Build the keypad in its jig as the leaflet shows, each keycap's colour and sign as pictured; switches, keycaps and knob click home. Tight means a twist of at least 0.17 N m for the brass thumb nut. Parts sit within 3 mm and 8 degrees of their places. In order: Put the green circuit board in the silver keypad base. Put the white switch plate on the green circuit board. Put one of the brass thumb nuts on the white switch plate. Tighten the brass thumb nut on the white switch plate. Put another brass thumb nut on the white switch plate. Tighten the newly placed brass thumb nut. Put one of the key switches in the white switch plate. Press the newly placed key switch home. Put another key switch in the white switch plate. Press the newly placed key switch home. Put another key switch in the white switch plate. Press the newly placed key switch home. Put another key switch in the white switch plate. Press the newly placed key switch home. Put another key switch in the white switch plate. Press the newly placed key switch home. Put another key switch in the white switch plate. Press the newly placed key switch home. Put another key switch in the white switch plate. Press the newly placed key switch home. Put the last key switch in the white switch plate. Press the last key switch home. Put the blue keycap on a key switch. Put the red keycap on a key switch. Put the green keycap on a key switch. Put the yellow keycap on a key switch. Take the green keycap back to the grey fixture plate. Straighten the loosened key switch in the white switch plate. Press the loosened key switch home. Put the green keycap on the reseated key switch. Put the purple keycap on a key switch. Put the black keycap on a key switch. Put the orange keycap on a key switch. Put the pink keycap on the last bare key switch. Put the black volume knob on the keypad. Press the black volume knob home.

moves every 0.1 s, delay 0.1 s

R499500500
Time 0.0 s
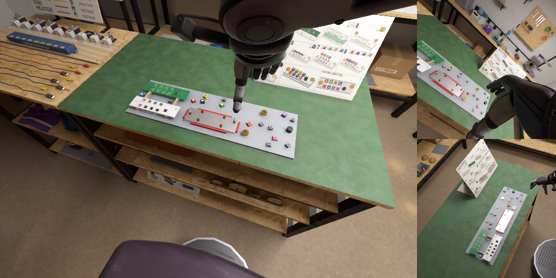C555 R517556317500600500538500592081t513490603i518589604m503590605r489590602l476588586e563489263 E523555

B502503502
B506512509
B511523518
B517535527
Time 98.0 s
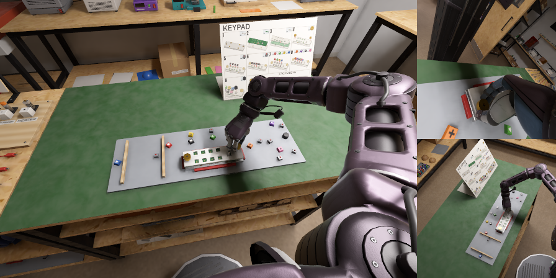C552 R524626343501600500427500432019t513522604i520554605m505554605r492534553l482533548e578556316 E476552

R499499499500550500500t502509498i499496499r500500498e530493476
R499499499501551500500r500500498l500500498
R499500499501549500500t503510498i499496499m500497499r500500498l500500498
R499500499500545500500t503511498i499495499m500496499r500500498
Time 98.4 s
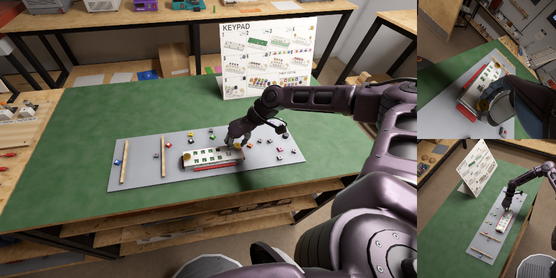C552 R524626344501600500401501488018t512523604i520553605m505554605r492534551l483533546e589553308 E476552

R499500499500539501500t503512497m500495498r500500498l500500498
R499500499500534500500r499501498l500501498
R499500499500533500500i499494498
R499500499500533499500t504512497
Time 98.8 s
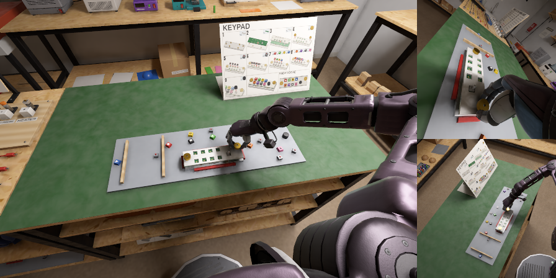C552 R524626344500600500409501542018t512523604i520553605m505554605r492534548l482533544e594553302 E476552

R499500499500536499500
R499500500501540499500
R499499500501543500500r500501499l500501499
R499499500501544500500
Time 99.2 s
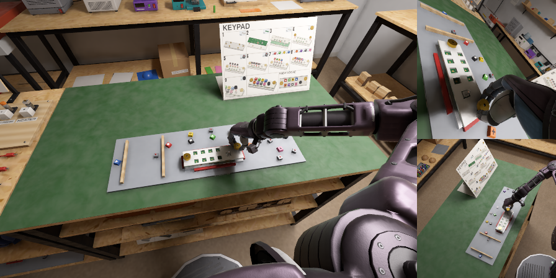C552 R524626344500600499439501579018t512523604i520553605m505554605r491535548l482534543e594554301 E476552

R499500500501545499500
R499500501501544499500
R499499501500536499500
R499499500500529499500t505512497e480500518
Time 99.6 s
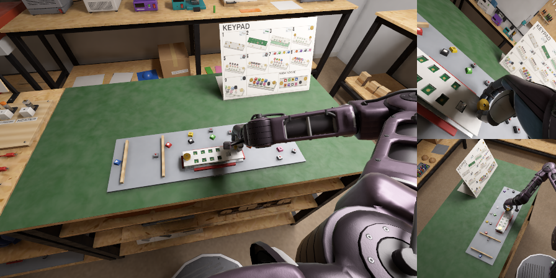C552 R524626344499600499493501600018t512523604i520553605m505554605r491536547l482535543e588557308 E476552

R498500500500522499500e477487520
R499499500500514498500e481484516
hold
hold
